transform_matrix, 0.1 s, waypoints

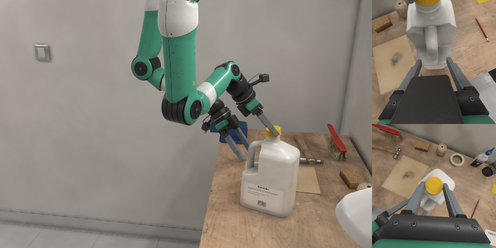R 315 -6 279, 64 3 -77, 5 -100 0, 46. L 250 46 173, 52 -38 -77, -59 -81 0, 66. Base. Camera -89 -1158 738, 10 93 -35, 99 -11 1
right matrix: 0.766 0.051 0.641 0.315 0.042 -0.999 0.030 -0.006 0.642 0.004 -0.767 0.279; gripper: 0.046
left matrix: 0.622 -0.586 0.520 0.250 -0.449 -0.810 -0.376 0.046 0.642 0.001 -0.767 0.173; gripper: 0.066
base: 0.000 0.000 0.000

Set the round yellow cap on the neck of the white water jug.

right matrix: 0.860 0.052 0.507 0.317 0.048 -0.999 0.021 -0.006 0.508 0.006 -0.862 0.271; gripper: 0.036
left matrix: 0.626 -0.579 0.523 0.271 -0.444 -0.815 -0.372 0.031 0.642 0.001 -0.767 0.167
